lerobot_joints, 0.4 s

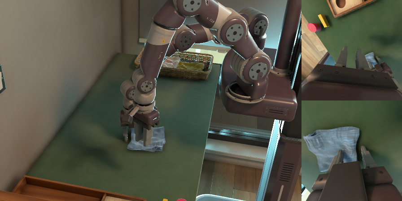R joints -37 92 -12 60 2 43 -70, 463 125 799, -6 -2 -100, 96 28 -6, 56. L joints 27 36 7 119 0 18 -148, 369 347 972, 0 0 -100, 86 -51 0, 28. Torso joints 798. Base. Camera 127 1312 1744, 19 -83 -53, -97 -24 2
{"right_j1.pos": -37.2, "right_j2.pos": 92.3, "right_j3.pos": -12.1, "right_j4.pos": 59.9, "right_j5.pos": 2.1, "right_j6.pos": 43.2, "right_j7.pos": -70.4, "right_grip.pos": 60, "left_j1.pos": 27.1, "left_j2.pos": 36.0, "left_j3.pos": 6.6, "left_j4.pos": 119.2, "left_j5.pos": 0.4, "left_j6.pos": 17.9, "left_j7.pos": -147.8, "left_grip.pos": 29, "t1.pos": 798.3, "forward.pos": 0.0, "left.pos": 0.0, "turn_left.pos": 0.0}

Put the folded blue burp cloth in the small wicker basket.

{"right_j1.pos": -37.3, "right_j2.pos": 93.9, "right_j3.pos": -12.2, "right_j4.pos": 57.8, "right_j5.pos": 2.1, "right_j6.pos": 43.9, "right_j7.pos": -70.3, "right_grip.pos": 60, "left_j1.pos": 27.1, "left_j2.pos": 36.1, "left_j3.pos": 6.6, "left_j4.pos": 119.1, "left_j5.pos": 0.4, "left_j6.pos": 18.0, "left_j7.pos": -147.8, "left_grip.pos": 29, "t1.pos": 798.3, "forward.pos": 0.0, "left.pos": 0.0, "turn_left.pos": 0.0}
